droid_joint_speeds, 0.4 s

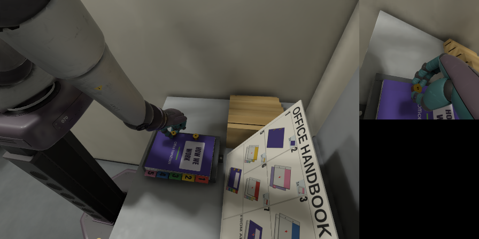R joints 23 64 26 128 -43 -21 -38, 345 134 65, -2 1 -100, 37 93 1, 12, tips 13 33 124, 23 58 125, 5 60 125, -10 43 56, -22 41 51. Torso joints 800. Base. Camera 535 -267 586, -25 64 -72, 97 22 -13

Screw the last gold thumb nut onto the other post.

[-0.58, 0.21, 0.17, 0.25, 2.07, -1.33, 0.44, 1.00, 0.003, 0.001, 0.000, 0.000, 0.000, 0.000, 0.000, 0.000, 0.000, 0.000, 0.000, 0.000, 0.000, 0.000, 0.000, 0.001, 0.000, 0.000, 0.000]
